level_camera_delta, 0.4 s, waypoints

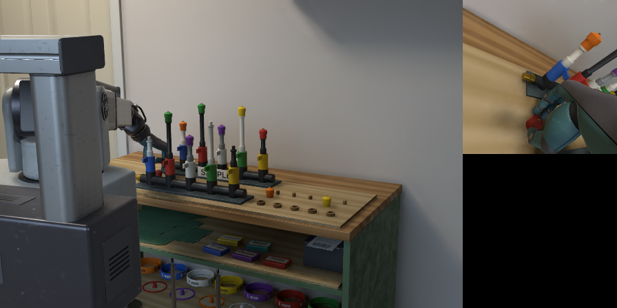R -246 508 1948, 0 100 0, 86 0 51, 24, tips 15 28 122, 24 67 123, 6 66 123, -9 31 78, -18 32 70. Base. Camera 1384, 0 23 97, 100 1 0

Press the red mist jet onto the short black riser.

R500500500500500500481t500506498i500494499m500496499r500500500l500500501 B500500500
